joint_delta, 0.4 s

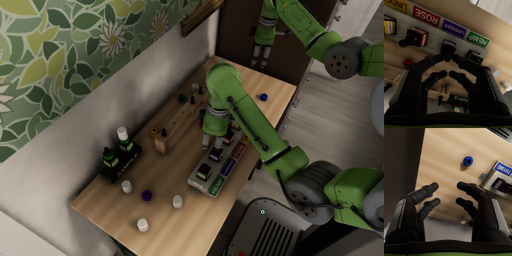R joints 23 -23 69 62 129 137 -9, 433 -348 139, 0 0 -100, -40 91 0, 35, tips 18 -25 147, 18 25 147, -18 25 146, -18 -25 147. L joints -21 -25 49 86 126 140 78, 394 77 109, 3 0 -100, -35 94 -1, 15, tips 19 15 146, 18 -16 147, -18 -9 144, -18 10 144. Torso joints 814. Base. Camera 208 511 763, 32 -53 -78, -84 -54 2

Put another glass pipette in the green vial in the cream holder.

R499503499498500500501499t500500500i500500500m500500500r500500500 L555617523365490520361512t500507500i500494500m500488502r500511502
